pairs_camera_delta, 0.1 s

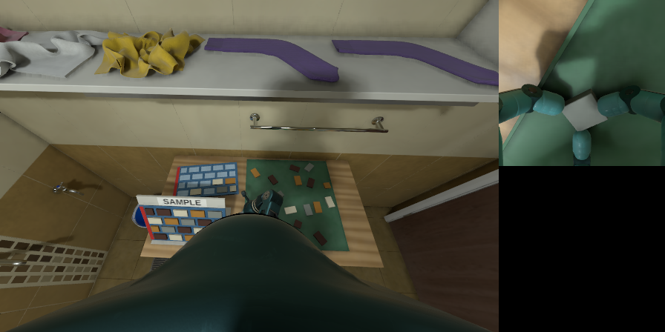R 22 260 846, 1 54 84, 100 -4 1, 36, tips 0 -27 136, 22 13 135, -23 13 137. Base. Head 0 57. Camera 863, 0 -54 -84

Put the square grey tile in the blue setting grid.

position x=+0 y=-1 z=-2 grip=-15 thumb thumb_x=+0 thumb_y=+7 thumb_z=-4 index index_x=-8 index_y=-5 index_z=-5 middle middle_x=+10 middle_y=-6 middle_z=-6 | base forward=+0 left=+0 turn_left=+0.0 | head pan=+0.2 tilt=+0.0
